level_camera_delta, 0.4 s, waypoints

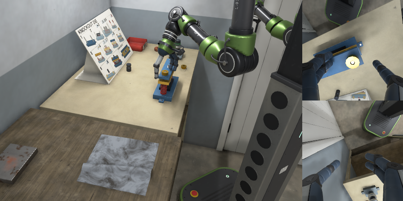R 532 504 1417, 0 100 0, -50 0 -87, 60, tips 0 -39 145, 12 38 146, -12 38 146. L 83 530 1025, 0 100 0, -68 1 -73, 96, tips 0 58 145, 12 -55 146, -12 -55 147. Base. Camera 671, 2 56 83, 100 -4 0

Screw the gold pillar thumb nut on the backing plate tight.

R500500500500500500501t500500500i500500500m500500500 L500501500500499500489t500491500i500509500m500508500 B500500500
